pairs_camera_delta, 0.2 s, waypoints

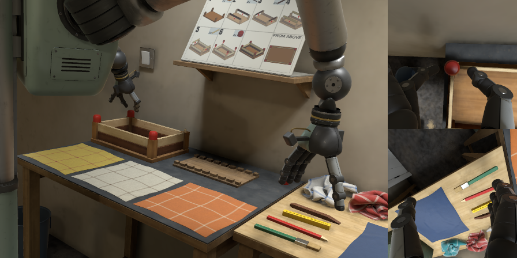R 260 131 882, -9 97 24, -47 -25 85, 126, tips 0 -75 145, 23 74 147, 0 74 147, -23 74 147. L -276 -99 1763, 14 77 62, 77 31 -56, 49, tips 0 36 145, 23 -103 129, 0 -31 146, -23 -103 129. Base. Camera 480, 9 -97 -24

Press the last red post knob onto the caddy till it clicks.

R: position x=+0 y=+0 z=-1 rotation rx=+0.1 ry=+0.0 rz=+0.0 | L: position x=+2 y=-7 z=-21 rotation rx=-0.1 ry=-0.2 rz=+0.1 grip=-4 thumb thumb_x=+0 thumb_y=-2 thumb_z=+0 index index_x=+0 index_y=+1 index_z=+1 middle middle_x=+0 middle_y=+0 middle_z=+0 ring ring_x=+0 ring_y=+0 ring_z=+0 | base forward=+0 left=+0 turn_left=+0.0
